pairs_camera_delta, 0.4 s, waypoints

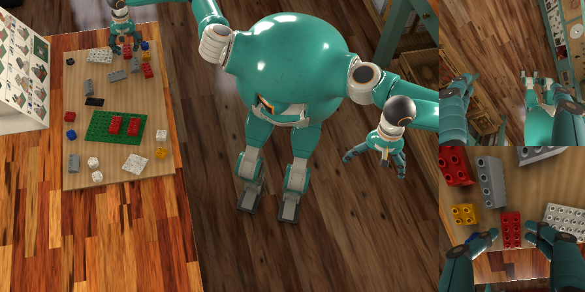R -353 -370 1854, -2 57 82, -99 11 -10, 44, tips 0 -31 146, 12 30 146, -12 30 146. L 418 51 1317, 1 57 82, -96 -23 17, 126, tips 0 75 145, 12 -74 147, -12 -74 147. Base. Camera 2158, -1 -56 -83

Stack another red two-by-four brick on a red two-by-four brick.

R: position x=+0 y=+0 z=+0 grip=-19 thumb thumb_x=+0 thumb_y=+10 thumb_z=-1 index index_x=+0 index_y=-8 index_z=+0 middle middle_x=+0 middle_y=-8 middle_z=+0 | base forward=+0 left=+0 turn_left=+0.0
